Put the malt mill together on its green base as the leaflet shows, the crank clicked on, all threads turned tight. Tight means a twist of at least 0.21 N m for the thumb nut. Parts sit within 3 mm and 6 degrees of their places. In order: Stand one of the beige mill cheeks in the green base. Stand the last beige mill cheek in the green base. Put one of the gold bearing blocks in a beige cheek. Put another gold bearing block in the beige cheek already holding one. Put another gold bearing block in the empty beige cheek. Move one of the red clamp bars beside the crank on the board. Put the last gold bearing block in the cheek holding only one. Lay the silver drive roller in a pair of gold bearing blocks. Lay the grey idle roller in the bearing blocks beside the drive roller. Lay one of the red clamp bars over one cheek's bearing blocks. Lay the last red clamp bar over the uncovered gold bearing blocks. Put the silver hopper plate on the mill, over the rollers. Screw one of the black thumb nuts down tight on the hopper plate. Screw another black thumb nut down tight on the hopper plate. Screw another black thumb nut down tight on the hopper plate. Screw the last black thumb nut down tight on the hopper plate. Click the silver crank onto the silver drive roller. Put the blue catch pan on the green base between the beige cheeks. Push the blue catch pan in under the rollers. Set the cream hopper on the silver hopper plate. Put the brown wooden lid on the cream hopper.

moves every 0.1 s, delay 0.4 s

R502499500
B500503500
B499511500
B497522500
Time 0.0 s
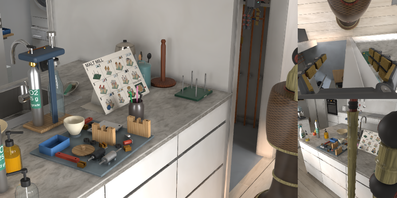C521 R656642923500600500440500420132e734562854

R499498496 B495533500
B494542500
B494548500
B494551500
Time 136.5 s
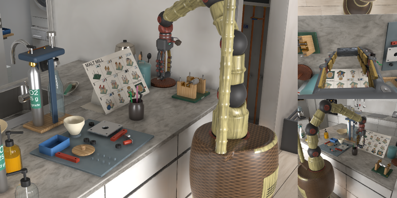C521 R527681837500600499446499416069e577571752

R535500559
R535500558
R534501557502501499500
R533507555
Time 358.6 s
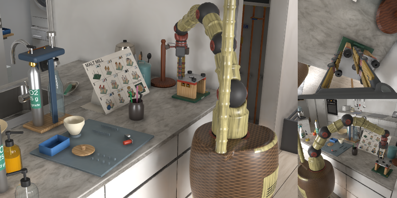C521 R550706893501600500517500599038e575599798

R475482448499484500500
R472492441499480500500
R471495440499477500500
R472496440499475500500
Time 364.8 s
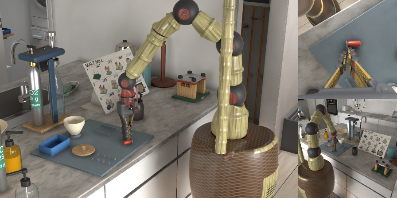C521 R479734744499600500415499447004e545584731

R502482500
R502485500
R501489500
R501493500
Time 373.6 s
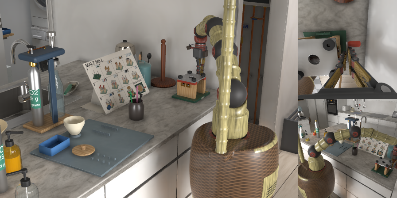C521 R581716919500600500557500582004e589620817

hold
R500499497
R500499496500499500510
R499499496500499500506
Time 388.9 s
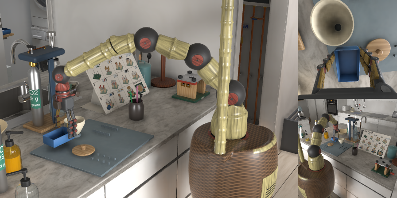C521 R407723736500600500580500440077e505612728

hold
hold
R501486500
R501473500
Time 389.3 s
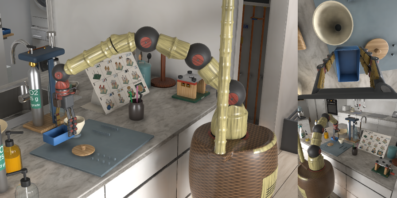C521 R407722736500600500580500440077e505612728

R502455501
R507446503
R519445512500502500500
R534453522500504499500
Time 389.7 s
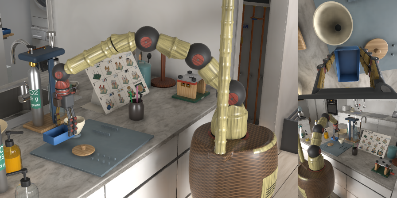C521 R408721736500600500580500440077e506611728

R548468532500507499500
R555480537500508499500
R557487538500509499500
R557487538500510499500
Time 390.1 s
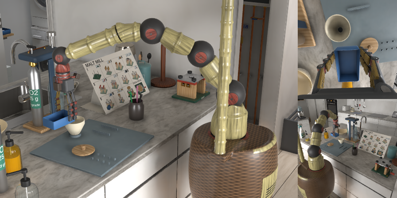C521 R410700738499600500579501439077e513601728

R557488538500511499500
R557488538500512499500
R557488538500513499500
R558489538500513499500
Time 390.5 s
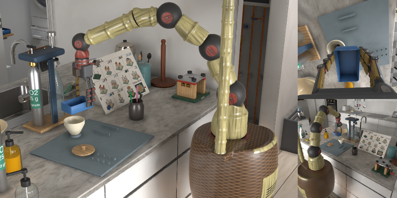C521 R432690753499600500572501430077e530586733

R558492539501513499500
R558494539501514499500
R558496539500515499500
R558498539500515499500
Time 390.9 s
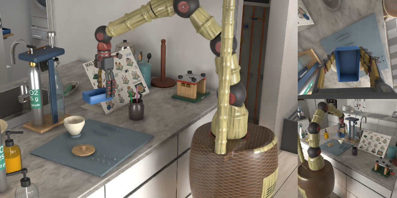C521 R452686767499600500561500420077e548577737

R558499539501515498500
R558499539501516498500
R558499539500516499500
R558499540500516499500
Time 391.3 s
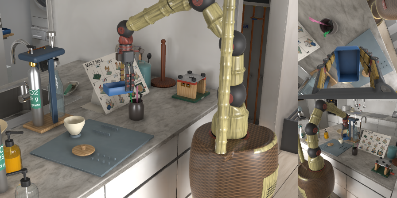C521 R476683783499600500543500410077e564571738

R558500540501516499500
R558500539501515499500
R558500539501515499500
R558500539501515499500
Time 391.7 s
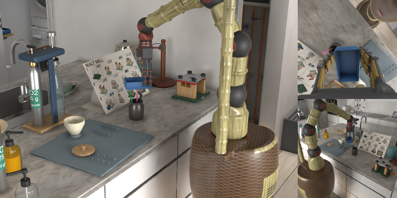C521 R503683802499600499519500402077e575569739

R558501539501515499500
R558502539501515499500
R558502539501514498500
R558502539501514498500
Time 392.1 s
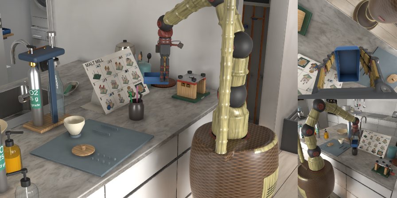C521 R524683817499600500499499400077e582568741

R558502539501513499500
R558502538501512499500
R557502538501512499500
R557501538501511499500
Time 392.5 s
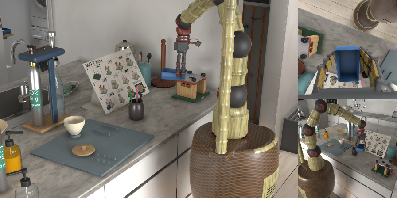C521 R551684835499600500475500403077e586569747

R557502538501510499500
R556505538501509499500
R551518534501508499500
R542534527501506499500
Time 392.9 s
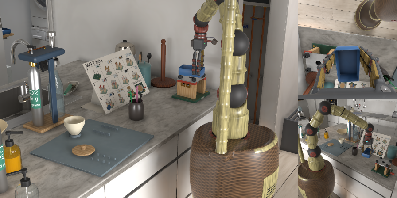C521 R575685852499600500458500409077e590572758

R526550516
R511558506501501499500
R503557500
R501551498
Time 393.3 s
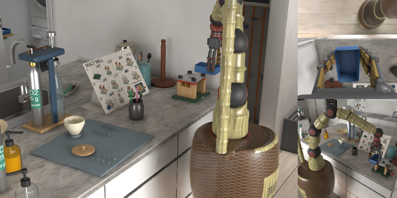C521 R598688868499600500446499416077e597577772

R501542499
R501533499
R500523499
R500514499
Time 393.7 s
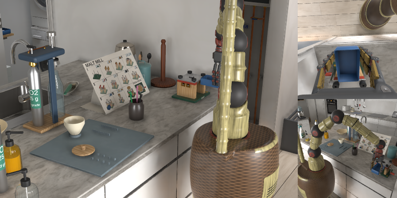C521 R605711873500600500443500418077e600587784

R500506498
R500501498
hold
hold
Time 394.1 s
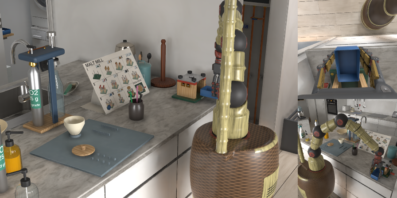C521 R606727873500600500443500418077e601593790

hold
hold
R499498498
hold
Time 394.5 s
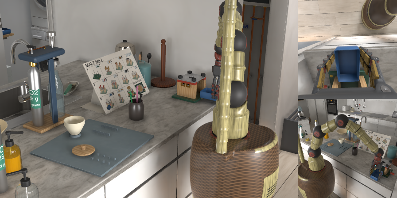C521 R606729873500600500443500418077e601594791

R499498498
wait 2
R494498502
R488498507
R483498510
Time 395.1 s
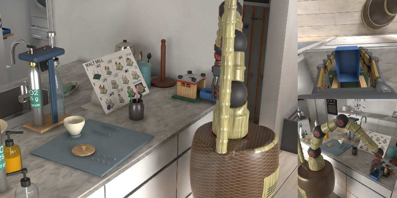C521 R605729873500600500443500418077e600594791

R481499512
R479499513
R479498513
R481497512
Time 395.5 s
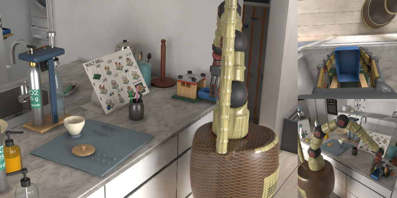C521 R603729874500600500443500418077e599594792

R484498510
R487499507
R490500505
R492499505
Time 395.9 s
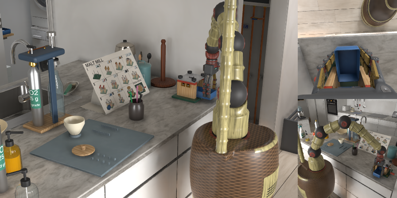C521 R593729881500600500443500418077e595597796

R493499504
R496499502
hold
hold
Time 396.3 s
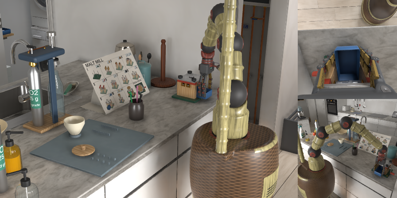C521 R588729885500600500443500418077e592600798

R500498498
R500498498
hold
R500498499500500500510
hold
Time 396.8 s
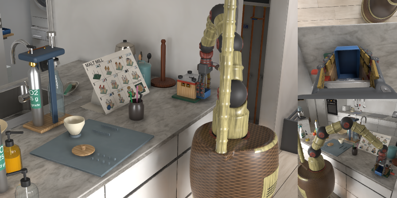C521 R586730886500600500443500418077e591601799

hold
hold
hold
hold
hold
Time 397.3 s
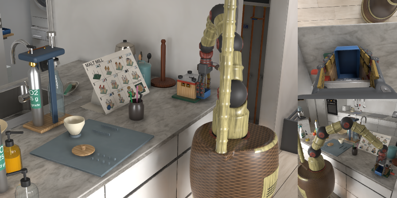C521 R586730886500600500443500418077e591601799

hold
R505499495501500501500
R514499489502500503500
R519499481504500505500
R518499474505500507500
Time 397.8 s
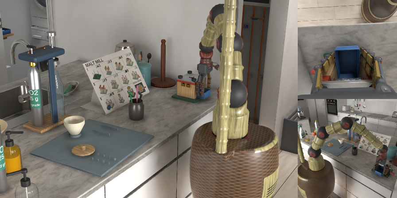C521 R586730886500600500443500418087e591601799

R508499470504500507500
R495499472503500505500
R488499478502500503500
R489499483501500502500
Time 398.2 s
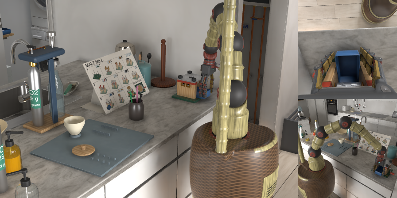C521 R591730882496600503443500418087e595598796

R494499489
R498499494500500501500
hold
hold
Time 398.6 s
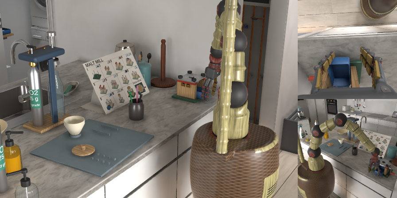C521 R590730871488599509443500418087e597592787

hold
R494498503
R488498508
R485498510
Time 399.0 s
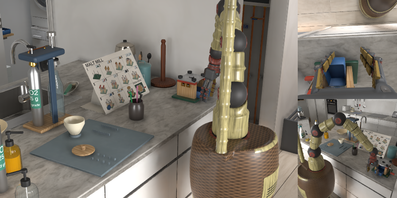C521 R589731869487599509443500418087e597591786

R484499510
R484499509
R486498509
R489498506
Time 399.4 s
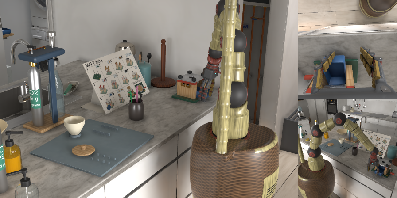C521 R587731870487599509443500418087e596592787

R492498505
R493498503
R495498503
R497498501
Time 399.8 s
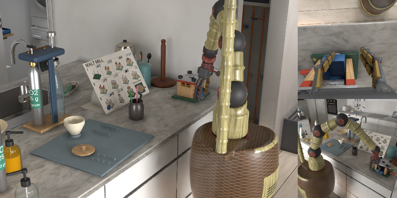C521 R580731875487599509443500418087e593594790

hold
hold
hold
R505491495
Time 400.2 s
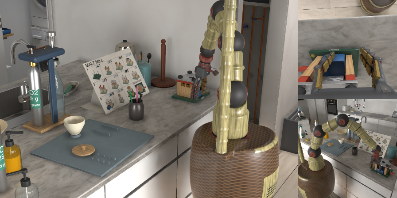C521 R576731877487599509443500418087e591595791

R509484493
R508477494
R503472496
R500460499
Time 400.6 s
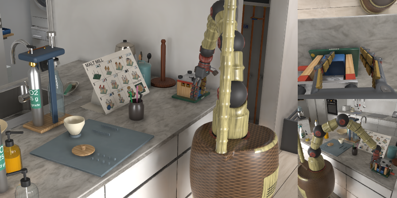C521 R576731877487599509443500418087e591595791

R499448500
R499439499
R497436496500500500529
R485442488
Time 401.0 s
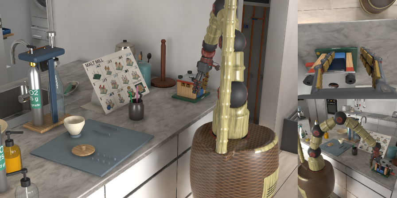C521 R579721876487599509443500418087e593590786

R470454479499500499500
R457473469
R449489463
R447498460499500500500
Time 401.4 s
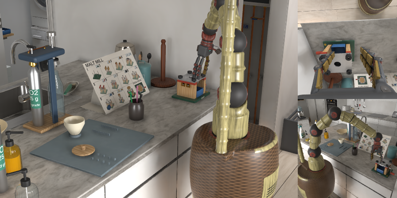C521 R578696875487599510443501418087e593581776

R447498461498500500500
R447498461498500499500
R447499461
R446499460499500500500
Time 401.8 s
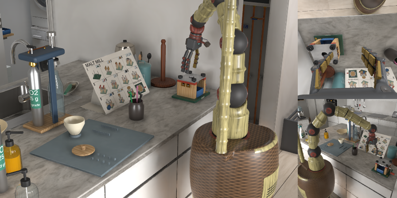C521 R559686862488599509443501418100e588574764

R446498460498500500500
R446498460498500499500
R447499461
R447499461498500500500
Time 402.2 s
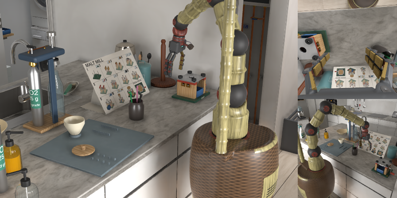C521 R536686846490599508443501418116e582572755

R447499460498500500500
R446499461498500499500
R447499461
R446498462498501500500
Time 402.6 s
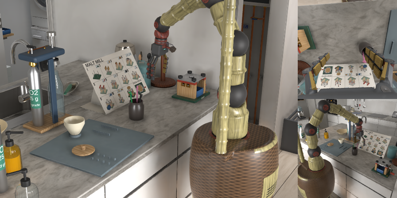C521 R513686829492599507442501418116e576571749

R447499461498501500500
R447499461498500500500
R447500462498500500500
R447503462498500500500
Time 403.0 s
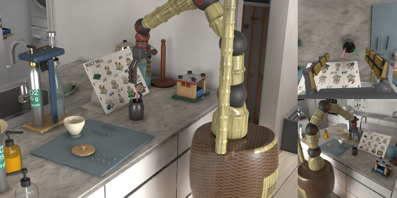C521 R490686812495600505442501419116e567572747

R448507463498500500500
R449513463498500500500
R450518464499500500500
R450522465499500500500
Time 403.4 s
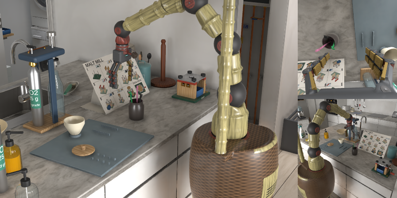C521 R470686798496600504441501419116e556575745

R451523465499500500500
R453523466
R455522467499500501500
R460520471
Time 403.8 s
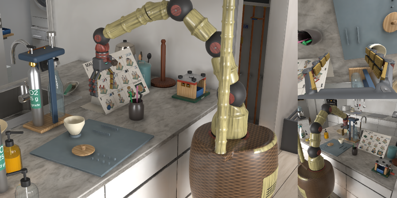C521 R448691782498600502441501419116e540582743

R466519475499500501500
R474518481
R481518486499500501500
R490515493
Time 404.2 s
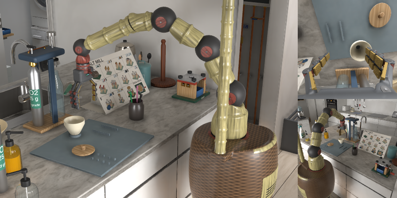C521 R427701767500600502441501419116e523594740

R496511497
R500505499
hold
hold
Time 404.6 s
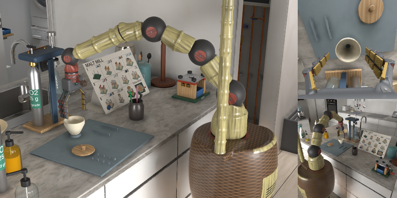C521 R414710758500600501441501420116e513604738

hold
hold
R502498501
R503498502
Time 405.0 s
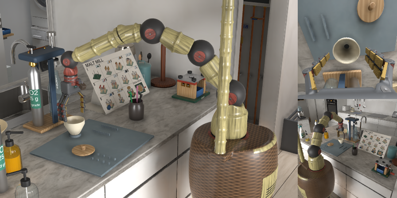C521 R414713757500600500441500420116e511606737

hold
R502498500
hold
hold
R502505501
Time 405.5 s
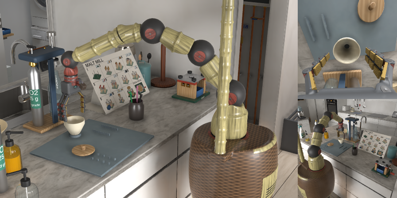C521 R414713758499600500441500420116e511605738

R502511501
R503515501
R502514501
R502512501
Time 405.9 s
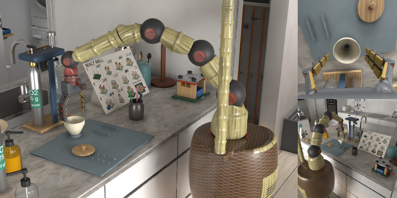C521 R414713758499600500441500420116e511606738

R502507500
R502502500
hold
hold
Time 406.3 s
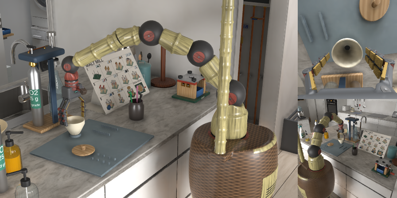C521 R414719758500600500441500420116e510608738

R501498500500500500480
hold
hold
R502498500
hold
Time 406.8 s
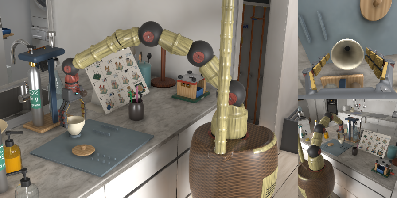C521 R414721758499600500441500420116e509609738

hold
hold
hold
R502497500500500500495
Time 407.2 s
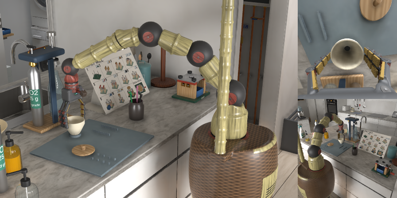C521 R414721758500600500441500420105e509609738

R502491500
R501484500
R501480500
R502481500
R502485500
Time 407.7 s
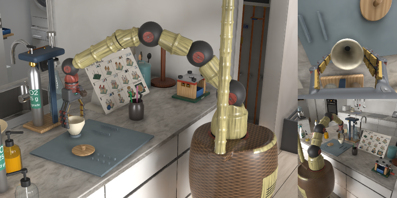C521 R414721758500600500441500420100e509609738

R501488501
hold
hold
hold
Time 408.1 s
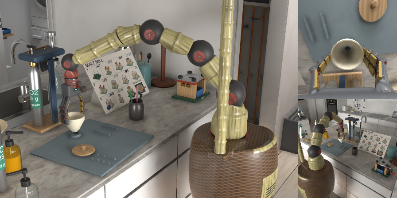C521 R414715758500600500441500420100e511606738

R502497500
hold
hold
hold
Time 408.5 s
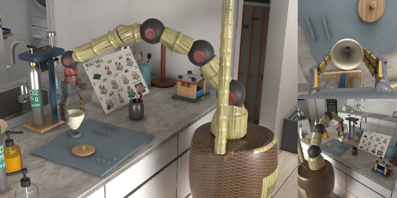C521 R414713758500600500441500420100e511606738

R502497500
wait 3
R509491506
R517483514
R527473523
R535466530500501500500
